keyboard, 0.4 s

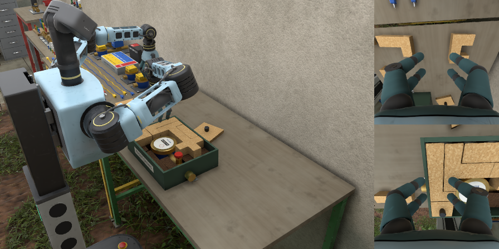R -139 730 1251, 1 100 0, 54 -1 -84, 42, tips 19 -29 130, 19 29 131, -19 30 131, -19 -28 130. L -204 701 1616, 0 100 0, 87 0 50, 46, tips 19 31 131, 19 -31 131, -19 -31 131, -19 31 131. Base. Camera 1660, -2 53 85, 100 3 0

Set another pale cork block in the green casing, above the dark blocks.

R> d4 s7 z3 thumb 0 -2 1 ring 0 -1 1 L> d4 f6 w3 i2 j1
